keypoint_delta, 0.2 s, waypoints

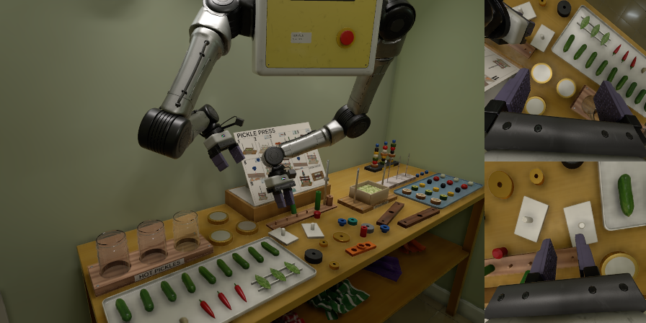R 157 479 993, 27 88 -40, -83 0 -56, 30. L -35 314 966, 52 79 -32, -50 -2 -86, 94. Base. Camera 594, 0 31 95, 100 0 0

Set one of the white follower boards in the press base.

R493530489492498484485498495 L500501500499500501502498500 B500500500
